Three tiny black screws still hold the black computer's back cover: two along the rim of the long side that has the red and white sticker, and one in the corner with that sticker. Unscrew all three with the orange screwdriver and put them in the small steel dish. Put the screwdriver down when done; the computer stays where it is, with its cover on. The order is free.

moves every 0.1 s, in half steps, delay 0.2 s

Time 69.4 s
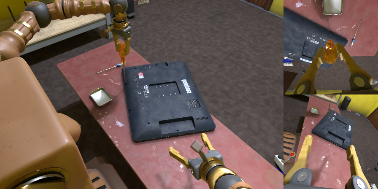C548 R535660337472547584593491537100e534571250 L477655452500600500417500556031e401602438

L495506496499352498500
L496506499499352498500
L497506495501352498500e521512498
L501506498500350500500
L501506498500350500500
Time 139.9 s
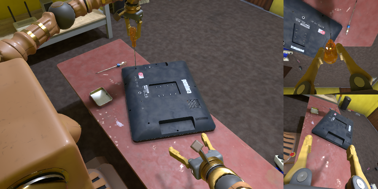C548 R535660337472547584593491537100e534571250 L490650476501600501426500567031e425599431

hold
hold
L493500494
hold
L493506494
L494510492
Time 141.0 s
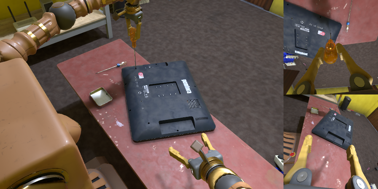C548 R535660337472547584593491537100e534571250 L490650476501600501431500572031e425599431

L492506491499358498500
L490506491499354496500
L494506492499352498500
L494506492499352498500
L493506496497352497500
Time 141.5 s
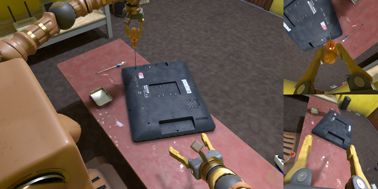C548 R535660337472547584593491537100e534571250 L490650476501600502400501492031e425599431

L494506492499352498500e532522483
Re510506524 L493506494499350498500e532520485
L492506493499350498500
L492506493499350498500
L492506493499352498500
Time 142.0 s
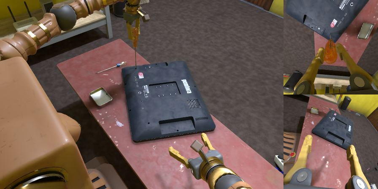C548 R535660337471547584593491537100e534570250 L490650476501600501457501410031e426600431

L490506491499352498500
L490506491499352498500
L493506494498352499500
L494506492498352499500
L494506492498352499500
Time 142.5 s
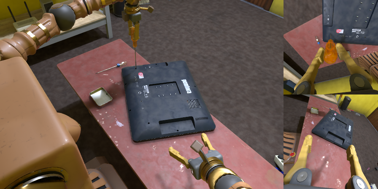C548 R535660337472547584593491537100e534570250 L490650476502600501556500417031e425601431

L490506491499350498500
L492506491499350498500
L494506492498350499500
L495506490498352499500
L493506489499352498500
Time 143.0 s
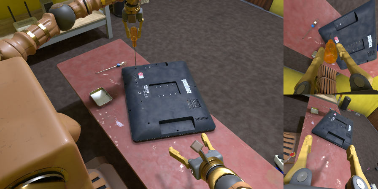C548 R535660337472547584593491537100e534570250 L490650476501600501600499497031e425601431

L492506491499352498500
L492506493497352497500
L492506493497352497500
Re506508523 L493506489499352498500e539516481
L493506489499358498500
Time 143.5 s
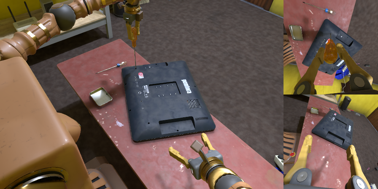C548 R535660337472547584593491537100e534570250 L490650476501600502544498590031e425600431

L496506493498398499500
L493506494498442499500
hold
L494506492
hold
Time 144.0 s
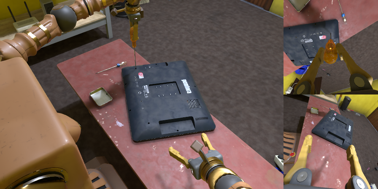C548 R535660337472547584593491537100e534570250 L490650476501600501471499596031e426602431

hold
L492500491
L492492491500508500500
L492492491500546500500
L492492493500590500500
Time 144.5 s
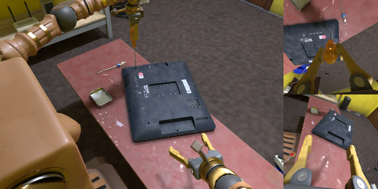C548 R535660337472547584593491537100e534570250 L490650476501600501470499595031e426602431

L492494493500626500500
L492496491502640501500
L492498491502646501500
L492498491502646501500
L492498493502646501500
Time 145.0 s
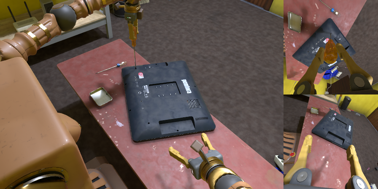C548 R535660337472547584593491537100e534570250 L490649476501600501538499592031e426601431

L494498492502646501500
L494498492502646501500
L496498493501646502500
L496498493501648502500
L492498493502648501500
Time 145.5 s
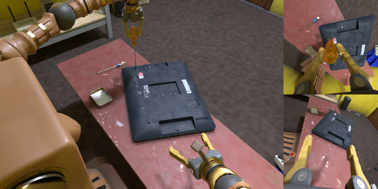C548 R535660337472547584593491537100e534570250 L490650476501600501599499514031e425600431

L492498491502648501500
L490498491502646501500
L492498491502646501500
L497498491501646502500
L496498493501648502500
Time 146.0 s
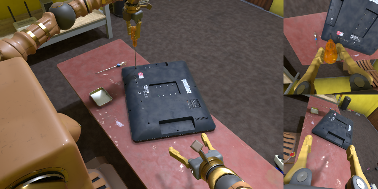C548 R535660337472547584593491537100e534570250 L490649476501600501562500421031e425599431

L497498491501648502500
L490498493502648501500
L490498491502646501500
L490498491502646501500
L495498490501646502500
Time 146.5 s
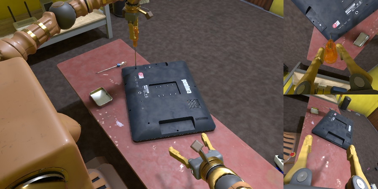C548 R535660337472547584593491537100e534570250 L490650476501600501463501407031e425599431

L494498492501648502500e539512481
L494498492501648502500e541514481
L492498491501648502500
L492500491501646502500
L494498492501646502500
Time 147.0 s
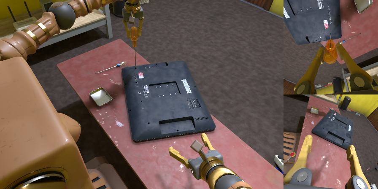C548 R535660337471547584593491537100e534570250 L490649476501600501401501486031e425599431

L496498493501638502500
L493498496500600500500
L493498496500556500500
hold
hold
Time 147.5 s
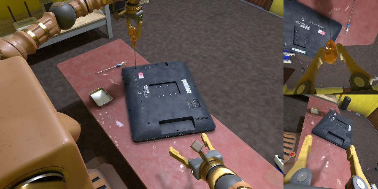C548 R535660337472547584593491537100e534570250 L490649476501600501428500570031e425599431

hold
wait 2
L494500492
L494506492
L494512492
L493510489
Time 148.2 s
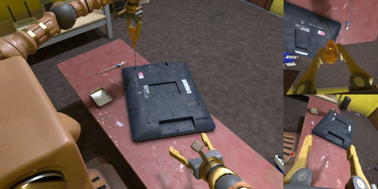C548 R535660337472547584593491537100e534570250 L490649477501600501432500573031e426599431

L489506488501494498500
L491506487501456498500
L491506489499410498500
L493506494496374499500
L495506494496358499500
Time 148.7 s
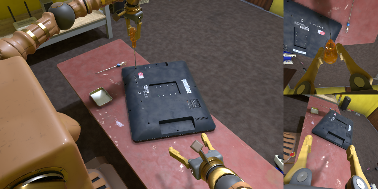C548 R535660337472547584593491537100e534570250 L490650476501600502424500565031e424600431

L492506493497352497500
L492506491499352498500
L494506492499352498500
L494506492499352498500
L494506492499352498500
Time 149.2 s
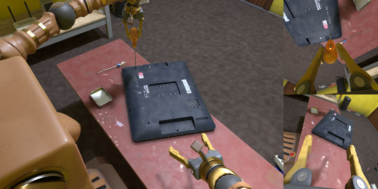C548 R535660337472547584593491537100e534570250 L490650476501600501404501472031e425600431

L492506493499352498500
L493506494499350498500
L492506491499350498500e536518486
L493506489501350498500
L492506493499352498500
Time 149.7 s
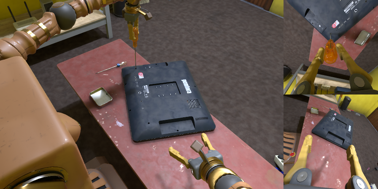C548 R535660337472547584593491537100e534570250 L490650476501600501476501403031e426599431

L492506493499352498500
L492506491499352498500
L493506494498352499500
L492506491499350498500
L492506491499350498500
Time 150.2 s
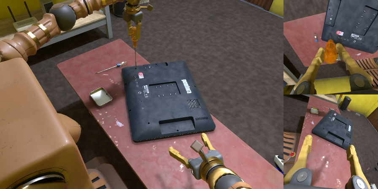C548 R535660337472547584593491537100e534570250 L490650476501600502572500431031e425601431

L490506491499352498500
L490506493497352497500
L493506496496352499500
L493506494496352499500
L495506490498352499500
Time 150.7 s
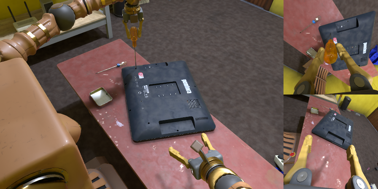C548 R535660337472547584593491537100e534570250 L490650476502600502596498527031e424601432

L490506491499350498500
L490506491499350498500
L490506493497350497500
L493506494496360499500
L492506493496398499500
